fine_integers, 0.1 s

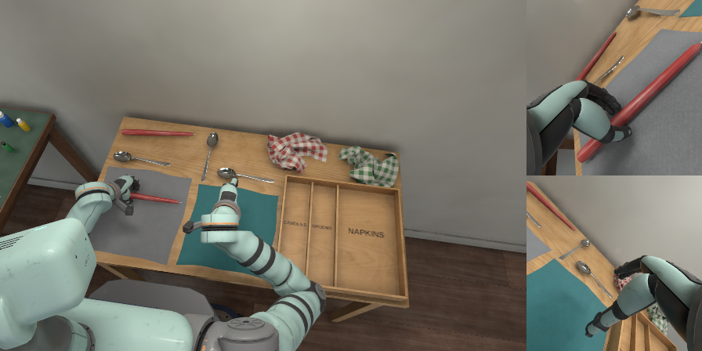R 399 -138 163, 18 0 -98, 98 0 18, 81, tips 13 -10 103, 18 89 104, 3 90 105. L 442 180 16, 0 0 -100, -100 2 0, 31, tips 13 -18 104, 18 -61 105, 4 -61 105. Base. Camera 56 -245 985, 47 3 -88, 13 -99 3
39894,-13796,16318,21332,21263,1901,8060,1263,-1036,10329,1781,8899,10427,340,8963,10528,44244,18019,1567,21983,-22399,-22,3059,1300,-1792,10437,1813,-6112,10521,352,-6111,10485,0,0,0

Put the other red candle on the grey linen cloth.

39879,-13793,16322,21343,21272,1888,8060,1258,-1031,10331,1784,8895,10429,337,8960,10529,44242,18020,1564,21982,-22398,-22,3387,1304,-1574,10436,1810,-6195,10519,355,-6194,10483,2,0,0
